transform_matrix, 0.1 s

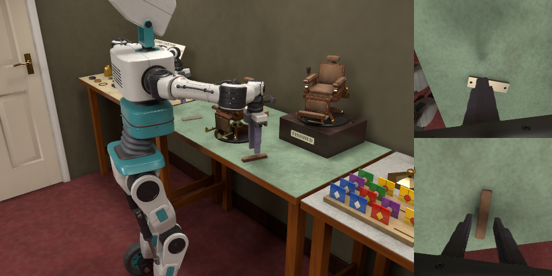R 406 -302 53, 0 0 -100, -8 -100 0, 40. L 329 330 90, 6 -21 -97, 97 25 1, 0. Base. Camera -349 -1596 753, 35 85 -40, 92 -40 -4
right matrix: 0.997 -0.076 -0.004 0.406 -0.076 -0.997 0.002 -0.302 -0.004 -0.002 -1.000 0.053; gripper: 0.040
left matrix: -0.240 0.969 0.062 0.329 0.945 0.248 -0.215 0.330 -0.223 0.007 -0.975 0.090; gripper: 0.000
base: 0.000 0.000 0.000

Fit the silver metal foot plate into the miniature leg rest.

right matrix: 0.997 -0.077 -0.004 0.406 -0.077 -0.997 0.002 -0.302 -0.004 -0.002 -1.000 0.053
left matrix: -0.183 0.982 0.043 0.332 0.955 0.188 -0.229 0.310 -0.233 0.000 -0.973 0.086
